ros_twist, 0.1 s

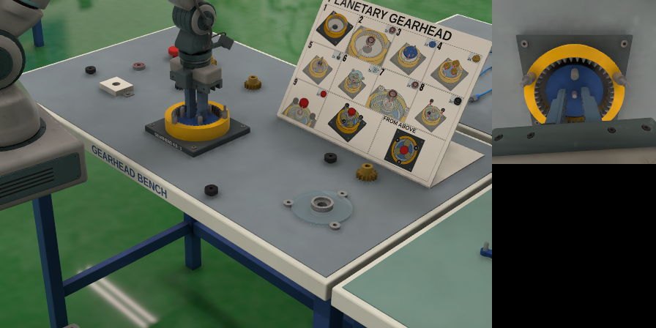R 474 -41 43, 0 0 -100, 21 -98 0, 21. Base. Camera -394 -1373 843, 52 69 -50, 80 -60 1

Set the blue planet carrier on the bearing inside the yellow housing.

twist: {linear: {x: 0.000, y: 0.000, z: 0.000}, angular: {x: 0.00, y: 0.00, z: 0.00}}
gripper: {position: 0.024}
cmd_vel: {linear: {x: 0.000, y: 0.000}, angular: {z: 0.00}}
